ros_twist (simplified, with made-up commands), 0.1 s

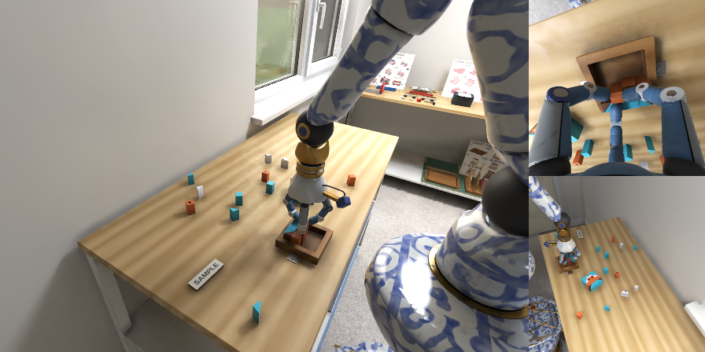R 395 -21 43, -4 -1 -100, 71 70 -4, 19, tips 0 -19 133, 14 8 132, -15 7 132. Base. Camera 247 479 489, 40 -75 -52, -87 -50 5

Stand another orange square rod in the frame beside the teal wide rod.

twist: {linear: {x: 0.001, y: 0.001, z: -0.004}, angular: {x: 0.00, y: 0.00, z: 0.00}}
gripper: {position: 0.016}
thumb: {thumb_x: 0.000, thumb_y: 0.000, thumb_z: 0.000}
index: {index_x: 0.005, index_y: 0.002, index_z: 0.009}
middle: {middle_x: -0.004, middle_y: 0.014, middle_z: 0.011}
cmd_vel: {linear: {x: 0.000, y: 0.000}, angular: {z: 0.00}}
